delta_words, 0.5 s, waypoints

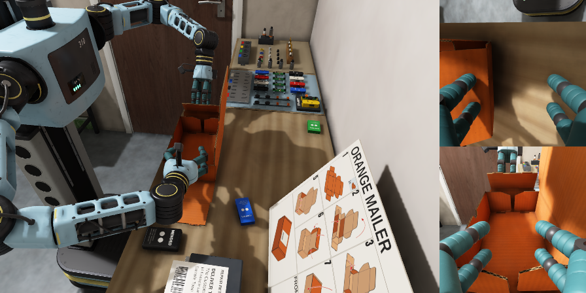R -86 542 583, 12 26 96, 99 0 -12, 49, tips 18 -33 131, 19 33 131, -19 35 131, -19 -33 131. L -69 566 881, -9 87 -49, 9 50 86, 78, tips 19 46 131, 19 -48 132, -19 -47 131, -19 49 132. Base. Camera 634, 0 66 75, 100 0 0

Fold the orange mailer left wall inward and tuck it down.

R down 3 tipaway 0 open 1t500500500i500500500m500498500r500502500 L left 6 down 1 near 54 tipnear 7 tipleft 1 close 16t500490487i500508493m500509488r500491493 B500500500
